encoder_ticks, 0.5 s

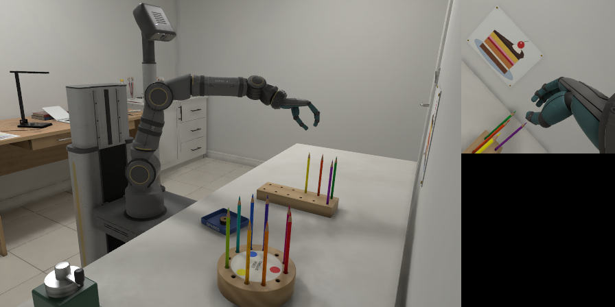R joints -34 7 5 84 -49 34 55, 535 283 1053, 49 11 -86, 85 16 50, 19, tips 13 23 104, 20 55 105, 5 55 105. Torso joints 356. Base. Camera 891 -728 1252, -52 80 -28, 83 55 3
1664,2126,2103,3004,1492,2439,2676,19,13,23,104,20,55,105,5,55,105,356,0,0,2048

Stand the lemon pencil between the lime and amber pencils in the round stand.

1642,2133,2088,3009,1471,2441,2693,19,13,24,104,20,56,105,5,55,105,356,0,0,2048
